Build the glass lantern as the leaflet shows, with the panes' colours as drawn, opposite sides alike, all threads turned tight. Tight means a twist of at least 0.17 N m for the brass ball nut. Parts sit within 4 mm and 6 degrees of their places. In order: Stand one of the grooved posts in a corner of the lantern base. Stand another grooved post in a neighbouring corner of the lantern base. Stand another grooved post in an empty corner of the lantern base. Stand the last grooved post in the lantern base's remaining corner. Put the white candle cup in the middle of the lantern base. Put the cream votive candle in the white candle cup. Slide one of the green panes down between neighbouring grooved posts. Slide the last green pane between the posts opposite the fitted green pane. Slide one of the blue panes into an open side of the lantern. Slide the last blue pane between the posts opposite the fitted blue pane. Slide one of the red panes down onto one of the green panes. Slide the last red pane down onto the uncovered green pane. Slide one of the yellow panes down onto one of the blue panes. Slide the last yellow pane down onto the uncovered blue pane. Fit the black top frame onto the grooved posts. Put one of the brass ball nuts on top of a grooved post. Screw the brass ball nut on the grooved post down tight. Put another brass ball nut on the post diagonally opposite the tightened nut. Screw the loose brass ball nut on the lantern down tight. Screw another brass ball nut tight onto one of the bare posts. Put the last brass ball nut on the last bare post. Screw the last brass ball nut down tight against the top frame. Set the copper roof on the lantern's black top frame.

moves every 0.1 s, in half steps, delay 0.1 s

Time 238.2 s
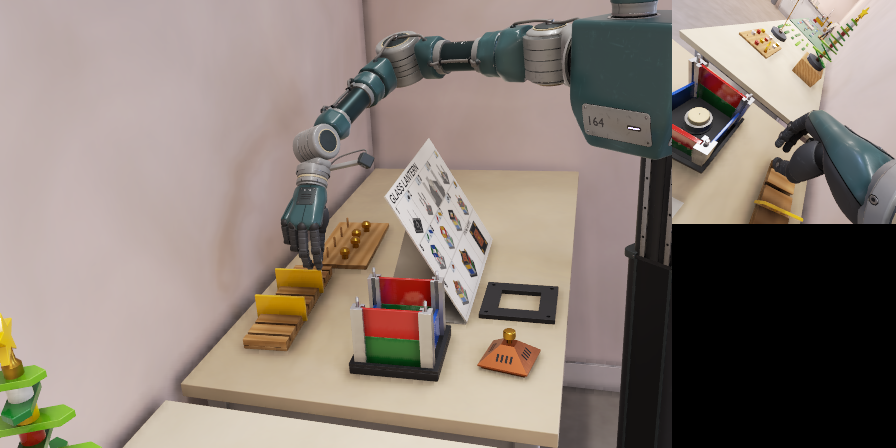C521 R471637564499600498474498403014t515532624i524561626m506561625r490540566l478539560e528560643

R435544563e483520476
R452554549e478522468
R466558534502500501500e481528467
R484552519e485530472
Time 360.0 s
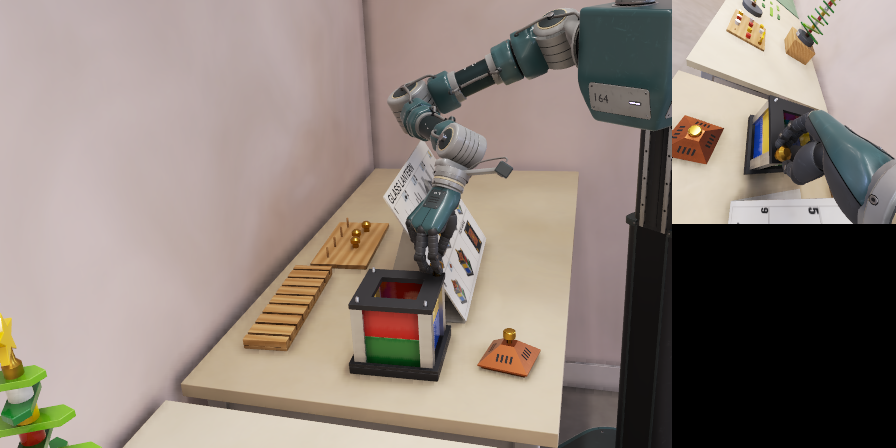C521 R532639551501600500425500434012t500536621i524560624m506565625r490542557l478541551e534588649

R503496499t513526490i498491497m499485494
Ri498491497
Rt514525490
Rt508515496i498495498m500491497
Rt501501500i499500500m500499500
Rt500499500i500501500m500501500
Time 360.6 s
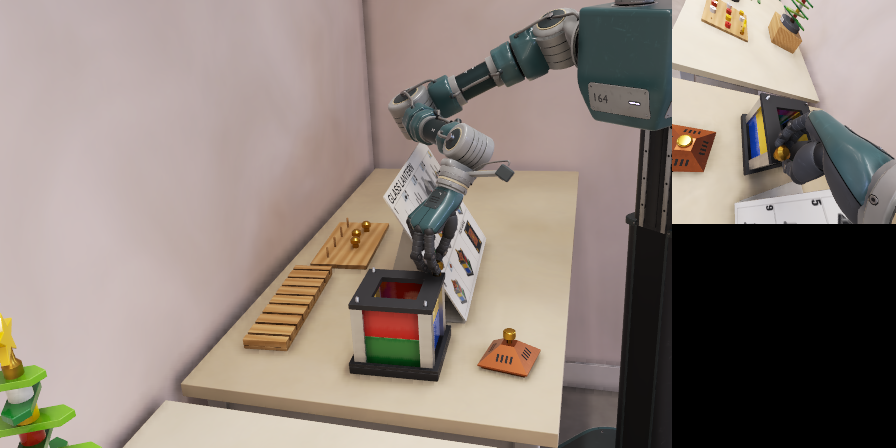C521 R532639551500600500421500438012t500536621i524560624m506565625r490543556l478542551e534589648

Rt500499500i500501500m500502500
Rt500499500i500501500m500502500
Rt500498500i500502500m500503500
Rt506488501i500509500m500508500r500498502l500499501
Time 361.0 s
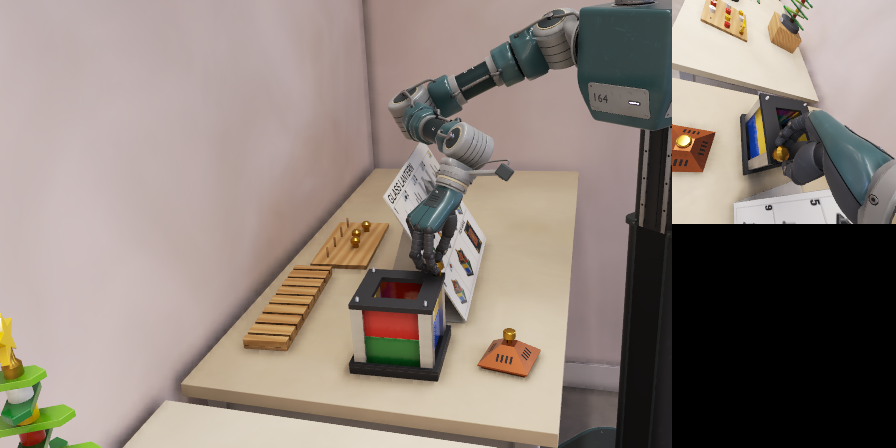C521 R532638551500600500421500438017t500534621i524563625m506567625r490543556l478542551e534589648

Rt510489502i499510500m500506500r500498506l501498505
Rt511491502i499506501m500502500r500500505l500498504
Rt508497502r500500503l501498504
Rt505499501r500500502l501498503
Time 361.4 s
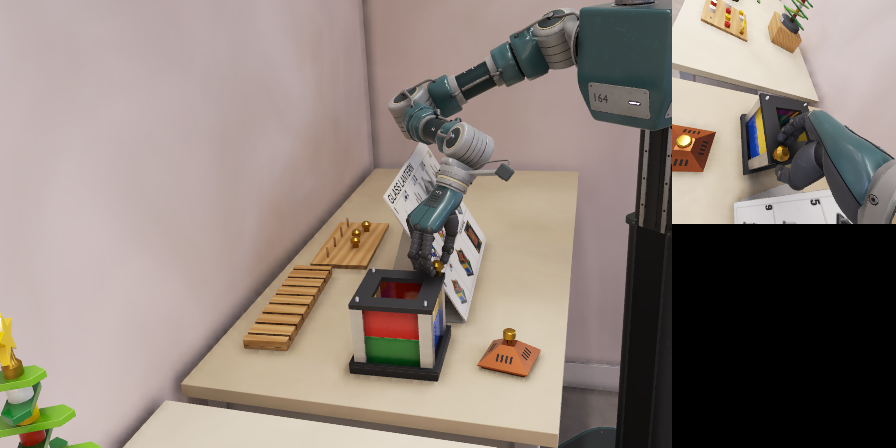C521 R532638551500600500421500438036t510522624i524573625m506573625r490541561l478540555e534589648

Rr500500502l501499503
Rt502500500r500500502
Rr500500502
Rr500500502l500500501
R503490499
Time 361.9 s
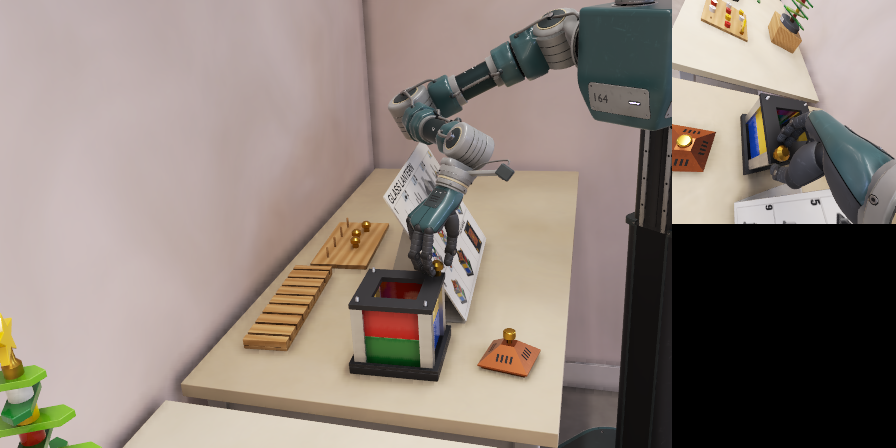C521 R532638551500600500421501438036t515522624i524572626m506572625r490541564l479538558e534589648

R504474500r500499501l500501501
R503450499t500498500i500502500m500502500r500499501
R502426501500498500500e486466502
R497408505500496500500e482452504
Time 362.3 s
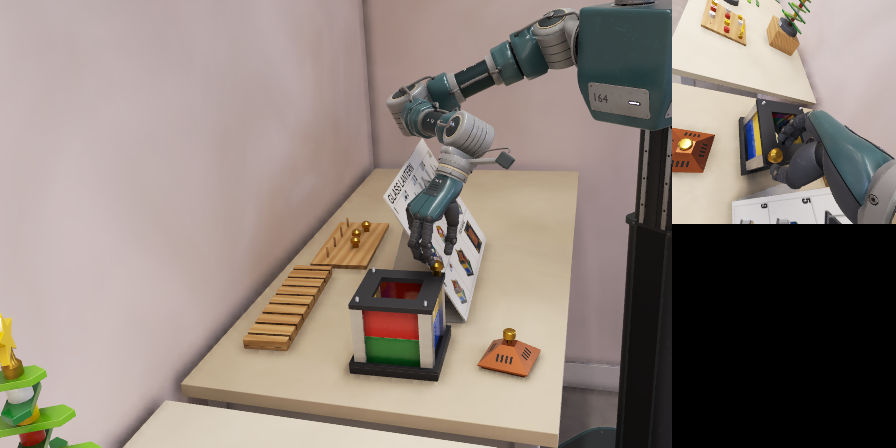C521 R532629551500600500422500438039t515520624i524574626m506574625r490540566l479539559e533585648

R494398512500494500500e484444510
R489400517500494500500
R483412523500494500500
R478430529502492501500
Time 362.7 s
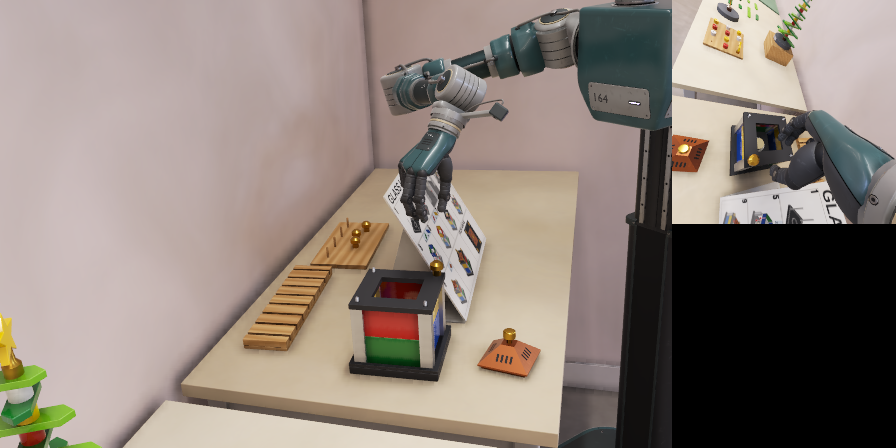C521 R529608554500600500424500435039t515520624i524574626m506574625r490540566l479539559e530574651

R472444537502492501500
R463456544500492500500
R455466556500490500500
R449478563500490500500
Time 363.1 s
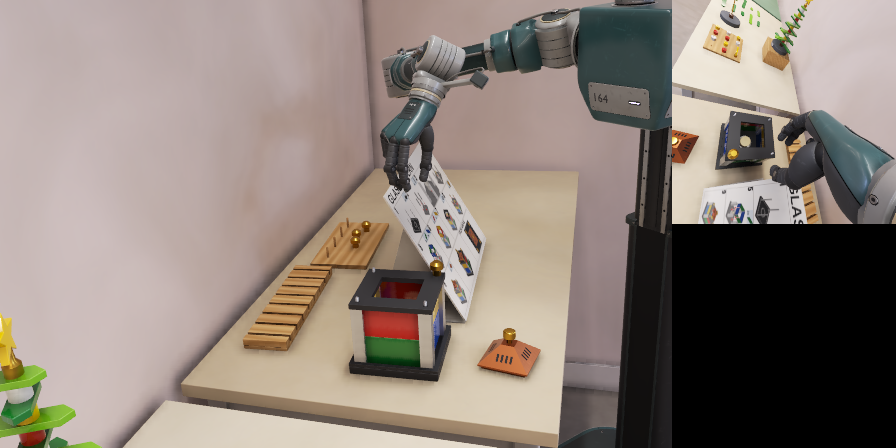C521 R521598564500600500429500430039t515520624i524574626m506574625r490540566l479539559e532568663

R444494568500490500500
R438506576500488500500
R433516589500486500500
R432520600500486500500
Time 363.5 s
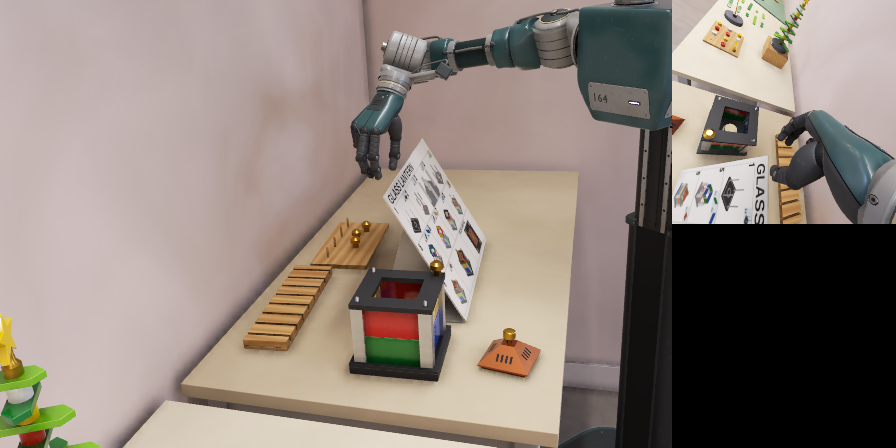C521 R507599581501600500435501424039t515520624i524574626m506574625r490540566l479539559e540565679

R441522604500486500500
R450522609499486502500
R459524616499484502500
R470524622502484501500
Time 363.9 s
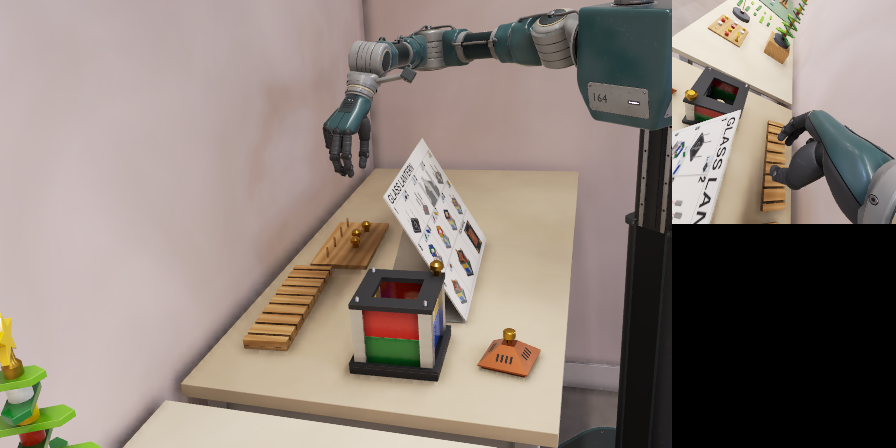C521 R495604605501600500444500417039t515520624i524574626m506574625r490540566l479539559e553559694

R482522621502486501500
R490522619500486500500
R500522617500486500500
R505524611502486501500
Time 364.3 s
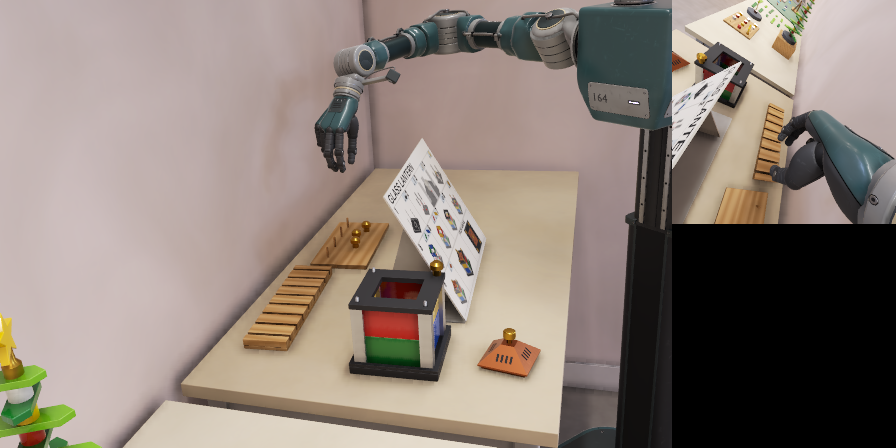C521 R492609631501600500453500412039t515520624i524574626m506574625r490540566l479539559e565551704

R509530599502486501500e538478522
R508540588500488500500e528488515
R508548576500490500500e518496509
R508558567502490501500
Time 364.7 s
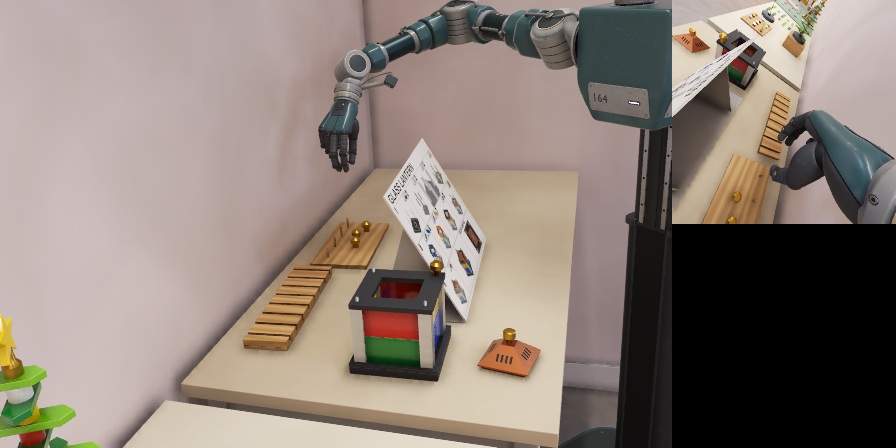C521 R494618651500600500461500408039t515520624i524574626m506574625r490540566l479539559e572547708

R506568557502488501500
R506578548500488500500
R505590539500490500500
R503596529500492500500
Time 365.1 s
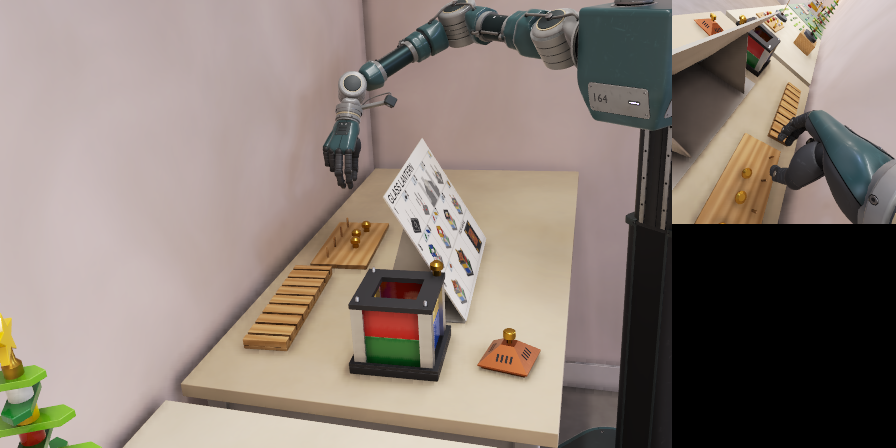C521 R495632661500600500468500405039t515520624i524574626m506574625r490540566l479539559e571549707

R504594518
R504582509502496501500
R503560504
R504536500
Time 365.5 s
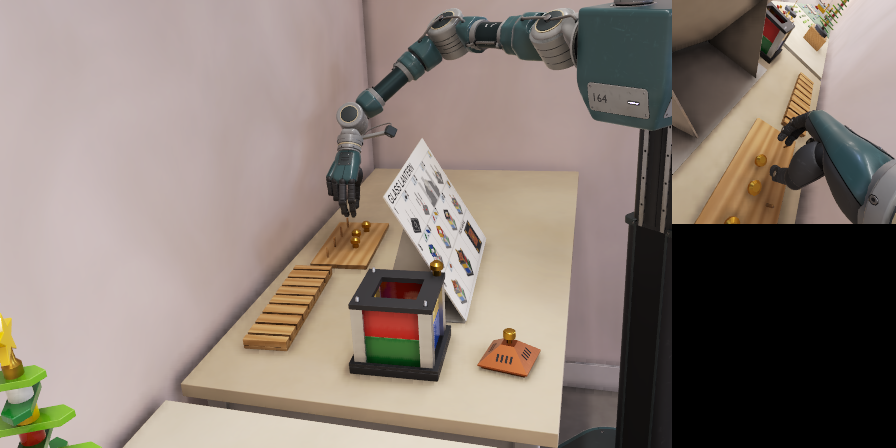C521 R495652665501600500472500404039t515520624i524574626m506574625r490540566l479539559e563556703

R504514500
hold
hold
hold
hold
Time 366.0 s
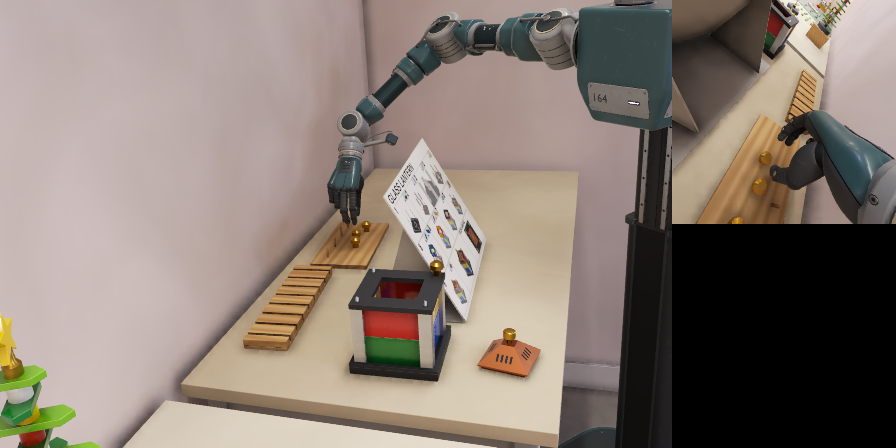C521 R495654665500600500472500404039t515520624i524574626m506574625r490540566l479539559e563557702

hold
hold
R502496496
hold
R504498497
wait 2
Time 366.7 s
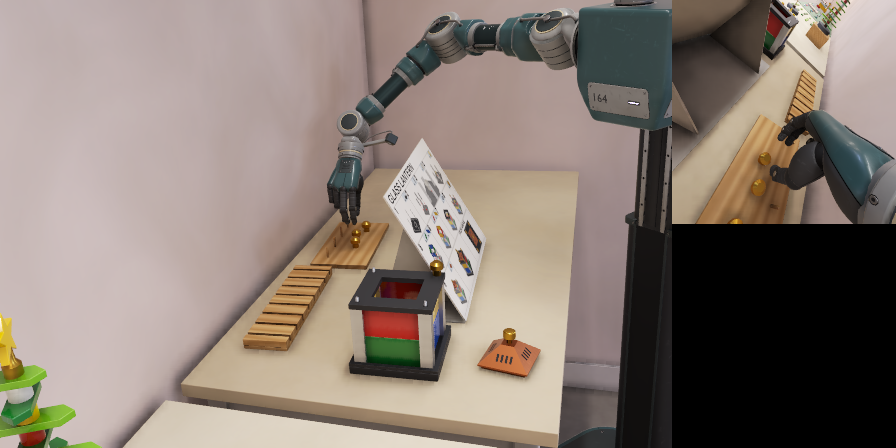C521 R495654665500600500472500404039t515520624i524574626m506574625r490540566l479539559e563557702

R503518499
R504540497
R502556496
R501558498
